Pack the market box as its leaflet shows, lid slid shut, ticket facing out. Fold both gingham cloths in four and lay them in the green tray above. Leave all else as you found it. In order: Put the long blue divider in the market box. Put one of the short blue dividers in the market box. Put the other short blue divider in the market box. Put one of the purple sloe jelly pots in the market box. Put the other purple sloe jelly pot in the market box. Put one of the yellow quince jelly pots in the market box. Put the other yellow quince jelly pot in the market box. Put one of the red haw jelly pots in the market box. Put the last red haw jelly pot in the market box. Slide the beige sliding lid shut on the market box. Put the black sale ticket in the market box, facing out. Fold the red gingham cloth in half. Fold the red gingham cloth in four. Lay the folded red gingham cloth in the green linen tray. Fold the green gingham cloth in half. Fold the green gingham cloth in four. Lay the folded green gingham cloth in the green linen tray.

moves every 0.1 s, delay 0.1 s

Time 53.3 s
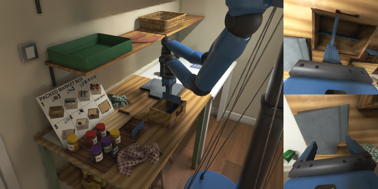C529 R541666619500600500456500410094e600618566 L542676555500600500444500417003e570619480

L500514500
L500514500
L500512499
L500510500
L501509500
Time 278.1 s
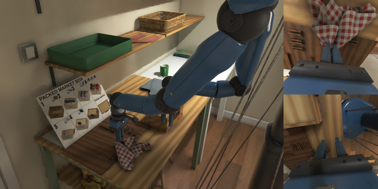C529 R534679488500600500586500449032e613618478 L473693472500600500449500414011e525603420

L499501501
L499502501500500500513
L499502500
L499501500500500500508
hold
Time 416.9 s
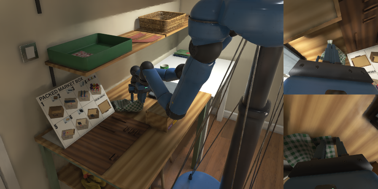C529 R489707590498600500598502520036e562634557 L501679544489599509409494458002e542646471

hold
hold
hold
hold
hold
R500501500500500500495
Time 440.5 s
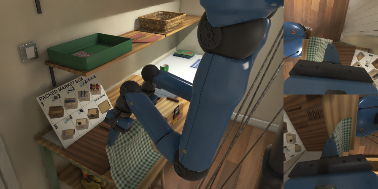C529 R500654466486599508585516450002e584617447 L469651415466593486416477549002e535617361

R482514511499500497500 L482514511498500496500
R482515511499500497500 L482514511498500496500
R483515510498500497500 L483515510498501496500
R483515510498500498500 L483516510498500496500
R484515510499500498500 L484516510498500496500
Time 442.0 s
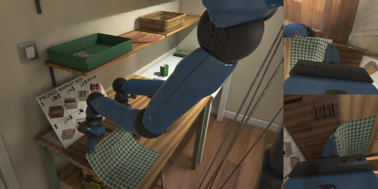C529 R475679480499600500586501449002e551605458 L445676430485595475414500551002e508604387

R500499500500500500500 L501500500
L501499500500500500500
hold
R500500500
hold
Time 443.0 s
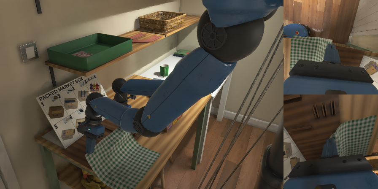C529 R476679480500600500586500449002e551605458 L446676429485596475414500551002e508604387

R513496493 L512496494
R516495492 L515496492
R516495491 L515496492
R517496491 L516497491
R517497492500500499500 L516497491
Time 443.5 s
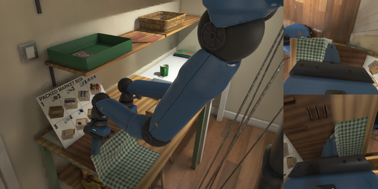C529 R483677476499600500586501449002e559609455 L452674426485596475414500551002e514608382

R517498492 L517498491
R517498491 L517499491
R518500491500500500500 L517500491
R518501491 L517501491
R517503491501500501500 L518504490500500501500
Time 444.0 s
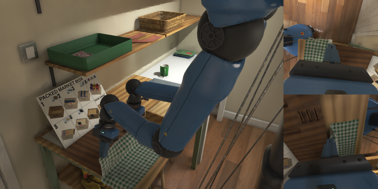C529 R493676472500600500586500449002e569613452 L462674421485596475414500551002e521613375

R517505491501500502500 L517506491501500502500
R517506491501500502500 L517507491502500502500
R517507491501500502500 L517507491501500502500
R516509492501500502500 L516509491501500502500
R516510492502500503500 L515510491502500502500
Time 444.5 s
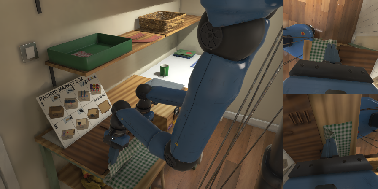C529 R502679467496600502586504449002e581616448 L472677416481595477414496551002e530616367

R515511492502500503500 L515512491502500503500
R515512492502500503500 L514513492502500503500
R514512492502500503500 L514513492502500503500
R514513492502500503500 L514513493502500503500
R513513493501500503500 L513514494502500503500
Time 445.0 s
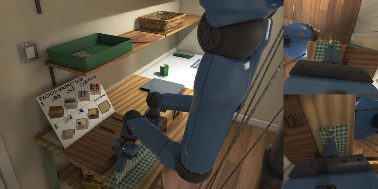C529 R510686462490599506585511449002e593618445 L480684412476595480415489551002e537618358

R512513494501500503500 L512515494502500503500
R511514495502500503500 L511515494502500503500
R510515495502500503500 L510514494502500503500
R509514495502500504500 L510515495502500503500
R510514495502500504500 L510515495502500503500
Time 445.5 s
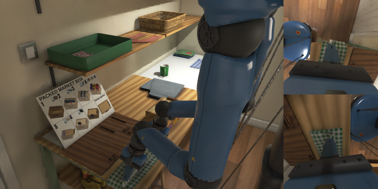C529 R517694459485598509584518450002e602618444 L486692408470594483415482550002e542618351

R509513495502500503500 L508514495502500503500
R508512496502500502500 L507513496502500503500
R505510497501500502500 L506511497
R505510497501499502500 L505510497501500501500
R505509498 L504510497501500502500
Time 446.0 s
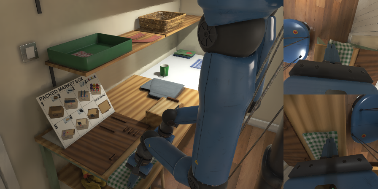C529 R521701457480597512584524450002e608617443 L490700406466593486416477549002e544618347

R504507498501500501500 L504509498
R502505498 L503506499501500501500
R501504499500500501500 L502503499
hold
L500501500
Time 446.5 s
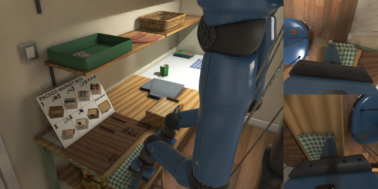C529 R522704456478597513583526451002e609617444 L492703405464592487417474549002e544618346

R500500500
hold
hold
hold
R500500500501500502500 L500500500501500502500
R500500500503500504500 L500500500503500504500
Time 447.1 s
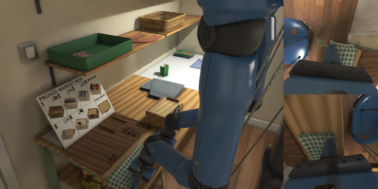C529 R522704456477596513583526451002e609617444 L492703405463592488417474549002e544618346

R501500500504500507500 L499500500504501506500
R501499501505500509500 L500500499505501508500
R500499501506500509500 L500500499507500509500
R501500500506500509500 L499500499507500509500
R501500501506500510500 L499499499507501509500
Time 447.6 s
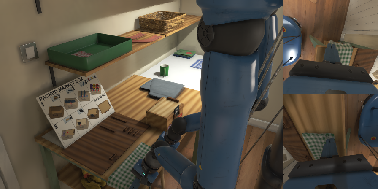C529 R522704456464591521578542454002e615616444 L492703405451587497422458546002e546617341

R501499501506500510500 L500499499506501509500
R500499501506500510500 L500499499506500509500
R501499501505500509500 L500499500506500509500
R501499500504500507500 L500499499505501507500
R500499500503500505500 L500499499504501505500
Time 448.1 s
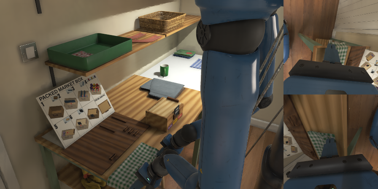C529 R523704457448580530569560459002e620615447 L492703405437577507431440541002e546616335

hold
hold
hold
hold
R501500500501500500514 L500500500500500501514
R501500500501500500508 L500500500500500501508
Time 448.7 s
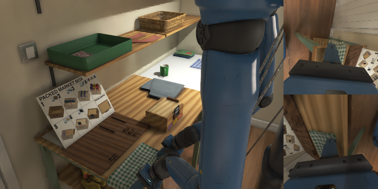C529 R523703457446578531567563461002e621614448 L491703405435575509433437540002e546616334

hold
L500499500
hold
R500499500500500500497
hold
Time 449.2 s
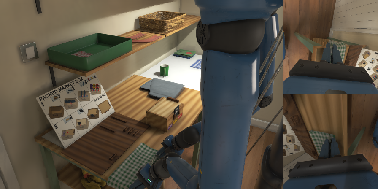C529 R523704457446578532567563461003e621614448 L492703405434575509434437540010e546616334

R500500500500500500506
hold
hold
hold
hold
R500499500500500500508 L500500500500499500506
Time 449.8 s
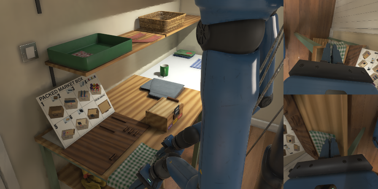C529 R523704457446578532567563461008e621614448 L492703405434575509434437540010e546616334

R501499499 L501499499
R502499499500501500505 L501499499500500500511
R502498499 L502499499
R501498499 L502498499
R502498499 L502498498
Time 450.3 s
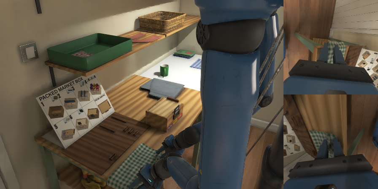C529 R524703456446578533567563461021e622614449 L492702404434575509433437539021e546616333

R503497498499500500503 L503498497500500500503
R504497497 L504497497
R505497497 L504496497500500500504
R506495498 L504495497500501499500
R507493499500499499500 L504494496500501497504
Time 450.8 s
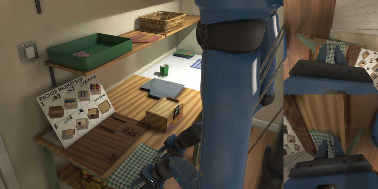C529 R526701455446578532567563460024e624614450 L494701403434575509433437540028e546615331

R508489501498499497500 L503491494501502495500
R509485504497500496504 L502488493501503494503
R511484506497501495500 L501486491501503493500
R511482506497500495500 L500485491502504492503
R511481508497500495500 L500485492503503491500
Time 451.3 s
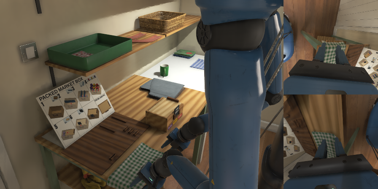C529 R531694457452583528571556458028e630611449 L495694399444582513428444542038e550613323

R512481510497500494500 L499485494503502491500
R513479513497500494500 L496488496503499491500
R514478517497500494500 L493490498504496490505
R514477520497500494504 L491492499505494489500
R514476521497500494500 L490493500506493489500
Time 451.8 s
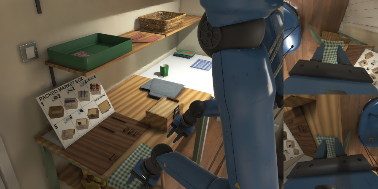C529 R538682464461589523577545455028e637608439 L493688396460590519418455537043e561611323

R515476522497500494500 L490493500506492490500
R515476522497500494500 L490492501505492490504
R515477522497500494500 L491493501505493489500
R514478522497500494500 L490493501505493489500
R512481518497500495500 L490493500505492489500
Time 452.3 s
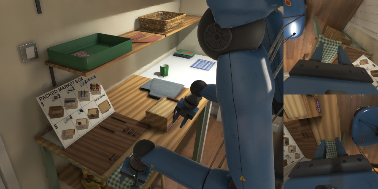C529 R546669476471594517581533452032e631608423 L488684397476594525407470520047e564613333

R509485514498500496503 L490492501505492489503
R506491509 L491493501505493490500
R502496504500501499500 L492493500505494491500
R501498501 L494495500504495493500
R500499500500500500495 L497497500502496495500
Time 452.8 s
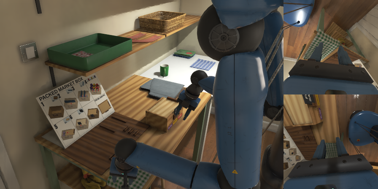C529 R550663482476596514583528451035e624610420 L483680397490594532401487505050e560615342

R500500500
L499499500
R500500500500500500505
hold
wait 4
R497497503 L500500500501499498505
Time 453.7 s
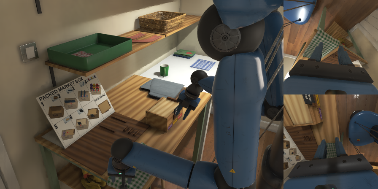C529 R550663482476596514583528451030e624610420 L482679397492594533400490503050e559616343

R494494506 L499500500502497495500
R489489510 L497499501504495491500
R485485514501500501500 L495499502506493489504
R482484516 L495499502506492487500
R481483517501500501500 L495498501506492486500
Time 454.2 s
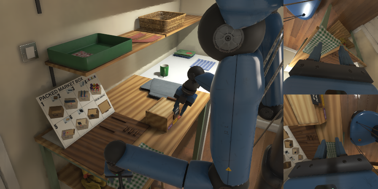C529 R545658486475596515582529451030e619613424 L481679397500592538400503495055e555617347

R481482518501500502500 L495498501507491486500
R482482518501500502500 L495498501507491486500
R484482519501500502500 L495498501506492486505
R487483521 L495498501506492486503
R492485525501500502500 L494498501507491486500
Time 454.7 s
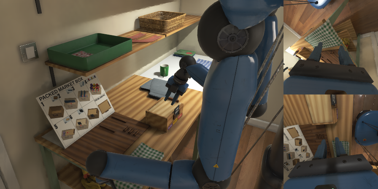C529 R535649496472595516581533452030e607617434 L478678398517584551407531481054e546618351

R496487529502500502500 L494498502506491486504
R499487531502500502500 L496498502505493485500
R500487531501500502500 L497499502505494485500
R500488531501500503500 L497500502504494484500
R500488531502500503500 L498500502504494484500
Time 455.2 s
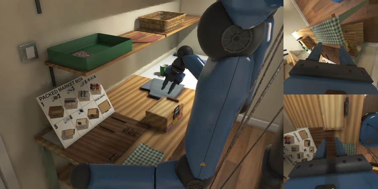C529 R533641512468593518580536453030e597618444 L476677399530571564423558473058e535618352

R500489527 L497500502504494484500
R500490522501500501500 L497500502504495483503
R500494514501500501500 L497500502504495483500
R500497507 L497500502503494484500
L498500502503494484500
